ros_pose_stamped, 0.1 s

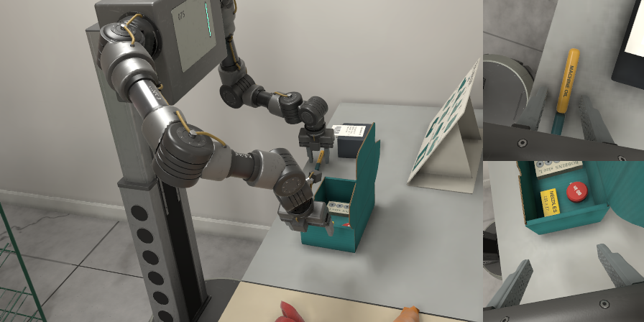R 492 -217 124, 1 50 -87, 100 -2 0, 90. L 361 296 16, -3 22 -98, 99 10 -1, 44. Base. Camera 890 -1364 1031, -39 78 -49, 92 38 -12
right_pose: {position: {x: 0.4917, y: -0.2168, z: 0.1236}, orientation: {x: -0.688, y: -0.678, z: -0.185, w: 0.181}}
right_gripper: {position: 0.0899}
left_pose: {position: {x: 0.3606, y: 0.2958, z: 0.0163}, orientation: {x: -0.665, y: -0.738, z: -0.073, w: 0.085}}
left_gripper: {position: 0.0439}
base: {forward: 0.0000, left: 0.0000, turn_left: 0.000}

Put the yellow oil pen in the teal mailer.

left_pose: {position: {x: 0.3608, y: 0.2958, z: 0.0160}, orientation: {x: -0.665, y: -0.738, z: -0.073, w: 0.085}}
left_gripper: {position: 0.0099}
